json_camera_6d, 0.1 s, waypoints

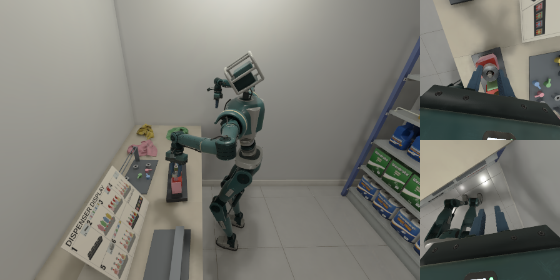R 59 -291 1712, -4 87 50, 21 -48 85, 22. L -187 182 1081, -11 94 33, -93 -21 31, 32. Base. Camera 883, 4 -87 -50
{"right": {"position": [0.059, -0.291, 1.712], "rotation": [-0.978, -0.139, 0.158, 0.206, -0.481, 0.852], "gripper": 0.022}, "left": {"position": [-0.187, 0.182, 1.081], "rotation": [-0.358, 0.270, -0.894, -0.927, -0.213, 0.308], "gripper": 0.032}, "base": [0.000, 0.000, 0.000]}

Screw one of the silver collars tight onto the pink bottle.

{"right": {"position": [0.059, -0.291, 1.712], "rotation": [-0.978, -0.138, 0.159, 0.206, -0.481, 0.852], "gripper": 0.022}, "left": {"position": [-0.188, 0.183, 1.079], "rotation": [-0.358, 0.270, -0.894, -0.927, -0.216, 0.306], "gripper": 0.025}, "base": [-0.001, 0.000, 0.000]}
